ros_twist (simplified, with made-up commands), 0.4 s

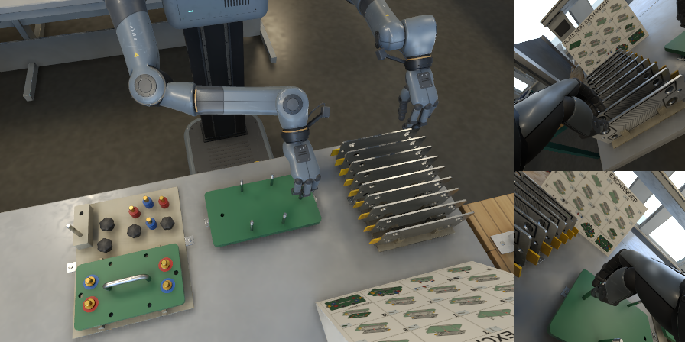R 599 115 83, 12 -1 -99, 99 1 12, 0, tips 18 37 124, 24 53 124, 6 53 126, -13 48 121. L 489 436 133, 11 0 -99, -99 0 -11, 16, tips 16 -31 124, 25 -63 125, 6 -63 124, -13 -40 67. Base. Camera 942 -108 803, -50 14 -86, 24 97 2

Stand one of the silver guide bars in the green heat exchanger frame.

right_twist: {linear: {x: 0.001, y: 0.001, z: -0.002}, angular: {x: 0.00, y: 0.00, z: 0.00}}
right_gripper: {position: 0.005}
right_thumb: {thumb_x: 0.003, thumb_y: -0.024, thumb_z: 0.005}
right_index: {index_x: 0.000, index_y: 0.012, index_z: 0.000}
right_middle: {middle_x: 0.000, middle_y: 0.024, middle_z: 0.008}
right_ring: {ring_x: 0.001, ring_y: 0.009, ring_z: 0.000}
left_twist: {linear: {x: 0.000, y: 0.000, z: 0.000}, angular: {x: 0.00, y: 0.00, z: 0.00}}
left_gripper: {position: 0.016}
left_thumb: {thumb_x: 0.000, thumb_y: 0.000, thumb_z: 0.000}
left_index: {index_x: 0.000, index_y: 0.000, index_z: 0.000}
left_middle: {middle_x: 0.000, middle_y: 0.000, middle_z: 0.000}
left_ring: {ring_x: 0.000, ring_y: 0.000, ring_z: 0.000}
cmd_vel: {linear: {x: 0.000, y: 0.000}, angular: {z: 0.000}}
